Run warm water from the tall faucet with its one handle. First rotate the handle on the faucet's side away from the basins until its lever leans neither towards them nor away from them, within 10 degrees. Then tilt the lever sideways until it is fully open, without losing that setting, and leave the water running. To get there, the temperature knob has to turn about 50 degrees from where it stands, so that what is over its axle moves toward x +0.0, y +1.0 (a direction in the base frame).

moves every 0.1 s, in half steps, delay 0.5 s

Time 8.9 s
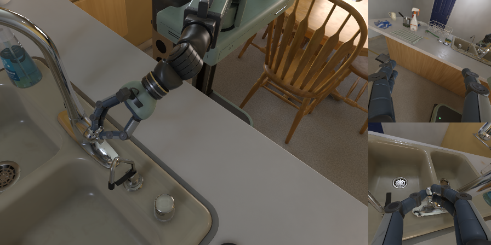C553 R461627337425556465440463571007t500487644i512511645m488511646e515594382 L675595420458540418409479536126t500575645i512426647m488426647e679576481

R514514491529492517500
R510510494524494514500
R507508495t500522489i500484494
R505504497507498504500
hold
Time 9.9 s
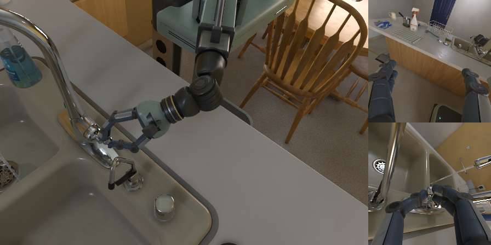C553 R465631334414545476449426544007t500488644i512513646m488511645e522602373 L675595420458540418409479536126t500575645i512426647m488426647e679576481

Rt500499500i500501500m500501500
Rt500497500i500502500m500502500
R502502498t500495500i500504500m500504500
Rt500492501i500506500m500507500
Rt500493501i500506500m500508500
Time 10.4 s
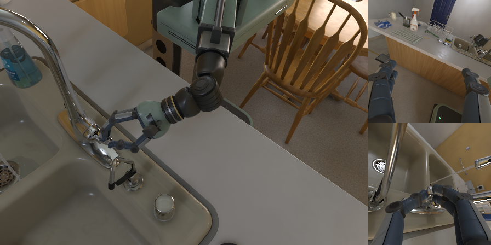C553 R465631334414545476450425544007t500488644i512514646m488512645e522602373 L675595420458540418409479536126t500575645i512426647m488426647e679576481

Rt500495501m500506501
Rt500494501i500503500m500505501
R504494501t500484501i500514501m500515501
R510488502t500473500i500525500m500525500
R518478504
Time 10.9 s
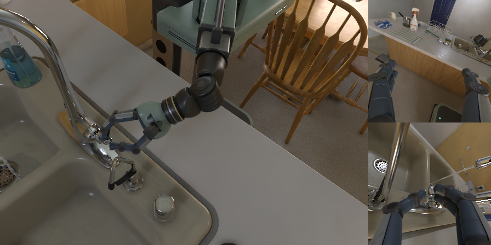C553 R466631333414545476449426543023t500480645i512521646m488520646e522602372 L675595420458540418409479536126t500575645i512426647m488426647e679576481

R525470506
R533462509t500495500
R539454511
R544442516
R545432520
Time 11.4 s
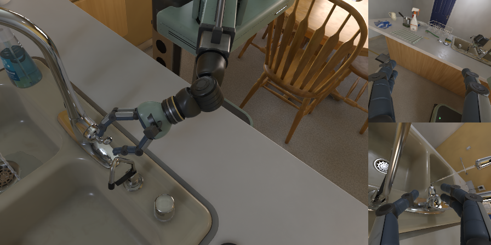C553 R466630334414545476449426543062t500460646i512539647m488539647e523601373 L675595420458540418409479536126t500575645i512426647m488426647e679576481

R543426526
R538424531
R532430532
R524438530
R519448525
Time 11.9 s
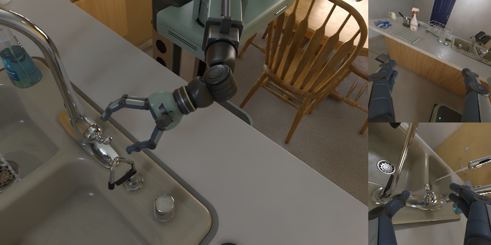C553 R475620336414545476449426543080t500451646i512548646m488547646e529593376 L675595420458540418409479536126t500575645i512426647m488426647e679576481

R514458522
R509470514
hold
hold
hold
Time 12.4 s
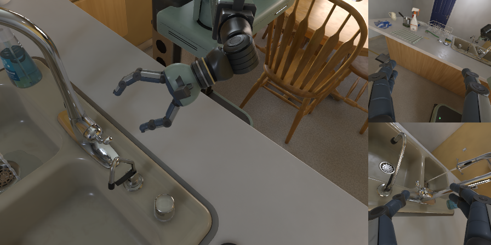C553 R481607342414545476449426543080t500451646i512548646m488547646e534583381 L675595420458540418409479536126t500575645i512426647m488426647e679576481

hold
hold
hold
hold
hold
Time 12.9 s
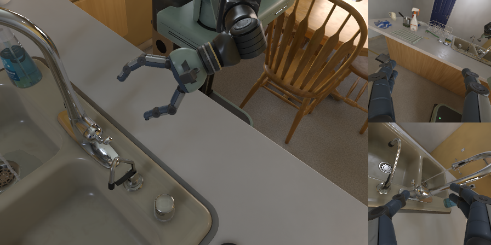C553 R482603344414545476449426543080t500451646i512548646m488547646e535580383 L675595420458540418409479536126t500575645i512426647m488426647e679576481

hold
hold
hold
hold
hold
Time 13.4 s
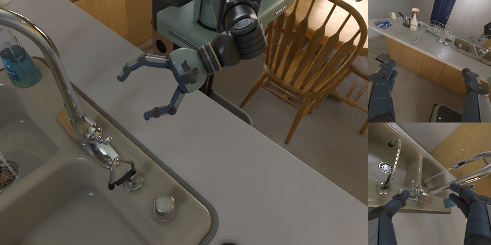C553 R482603344414545476449426543080t500451646i512548646m488547646e535580383 L675595420458540418409479536126t500575645i512426647m488426647e679576481

hold
hold
hold
hold
hold
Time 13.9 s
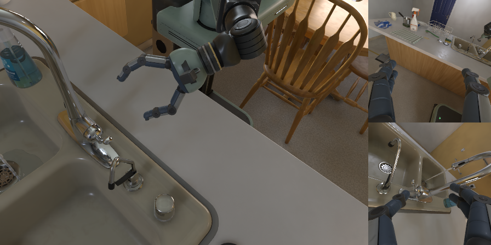C553 R482603344414545476449426543080t500451646i512548646m488547646e535580383 L675595420458540418409479536126t500575645i512426647m488426647e679576481

hold
hold
hold
hold
hold
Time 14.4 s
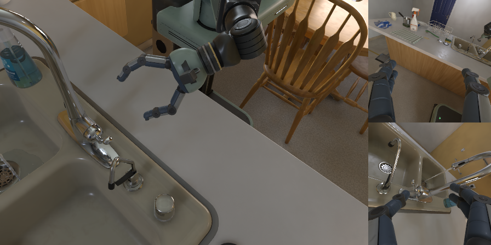C553 R482603344414545476449426543080t500451646i512548646m488547646e535580383 L675595420458540418409479536126t500575645i512426647m488426647e679576481

done
